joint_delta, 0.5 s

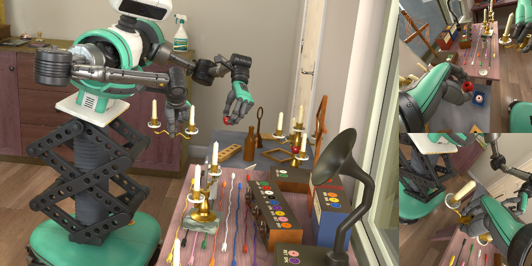R joints 63 100 -50 127 134 -72 -82, 351 -267 199, 2 7 -100, -20 98 6, 17, tips 15 30 125, 24 61 126, 6 63 126, -10 43 55, -22 42 51. L joints 77 25 -57 99 79 -71 17, 501 -73 203, -32 -23 -92, -61 79 1, 26, tips 15 -26 124, 24 -67 126, 6 -67 125, -10 -43 56, -22 -42 51. Torso joints 129. Base. Camera 695 -1703 703, -17 93 -32, 98 20 6

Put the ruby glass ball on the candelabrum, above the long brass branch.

R501501501501501499500485t500513496i499493498m500493497r500500500l501500501 L501451483488500500483485t501489497i499505499m500505498r500501500l501501500 B500500500
